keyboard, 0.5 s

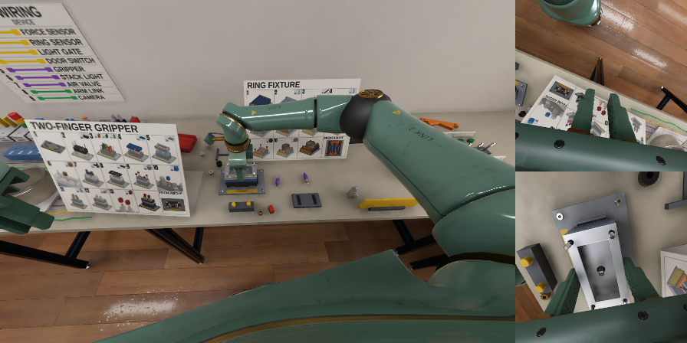R -59 477 368, 0 100 1, -3 -1 100, 56. L -347 257 97, 0 100 0, -97 0 -24, 19. Base. Camera 551, 0 79 61, 100 0 0

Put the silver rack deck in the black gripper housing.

R> a1 r4 w1 z15
